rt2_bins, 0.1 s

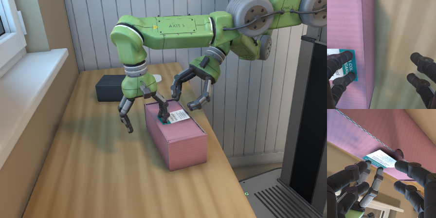R 545 49 939, 73 20 -65, -51 79 -34, 40, tips 18 -28 147, 18 28 146, -18 27 147, -18 -28 147. L 672 57 906, -8 0 -100, 100 -6 -8, 86, tips 18 50 146, 18 -51 147, -18 -50 147, -18 50 146. Base. Camera 871 774 1326, -30 -84 -46, -93 36 -6

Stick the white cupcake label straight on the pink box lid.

0 128 128 128 128 128 128 174 128 128 128 128 128 128 128 128 128 128 128 128 128 128 128 128 128 128 112 128 128 128 128 128 128 128 128 128 128 128 128 128 128 128
